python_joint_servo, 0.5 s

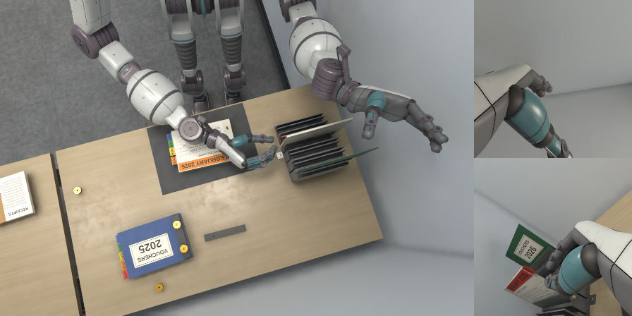R joints 9 20 -39 99 112 -22 -5, 477 152 145, -15 99 0, 99 15 0, 10, tips 21 43 153, 30 73 155, 6 73 154. L joints 2 12 5 130 114 31 -3, 574 371 524, 81 -17 56, -22 -97 2, 119, tips 21 14 152, 30 -130 154, 6 -130 154. Torso joints 569. Base. Camera 703 13 1189, -19 3 -98, 13 99 1
right.servo_j([0.160, 0.358, -0.685, 1.733, 1.954, -0.377, -0.090])
right.gripper.move(0.010)
right.move_thumb(0.021, 0.043, 0.153)
right.move_index(0.030, 0.073, 0.155)
right.move_middle(0.006, 0.073, 0.154)
left.servo_j([0.032, 0.213, 0.091, 2.266, 1.983, 0.541, -0.053])
left.gripper.move(0.119)
left.move_thumb(0.021, 0.014, 0.152)
left.move_index(0.030, -0.130, 0.154)
left.move_middle(0.006, -0.130, 0.154)
torso.move(0.569)
base.move(0.000, 0.000, 0.000)

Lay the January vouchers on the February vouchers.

right.servo_j([0.180, 0.317, -0.737, 1.718, 1.903, -0.329, -0.063])
right.gripper.move(0.009)
right.move_thumb(0.021, 0.043, 0.154)
left.servo_j([0.032, 0.212, 0.090, 2.266, 1.982, 0.541, -0.053])
left.move_thumb(0.021, 0.013, 0.152)
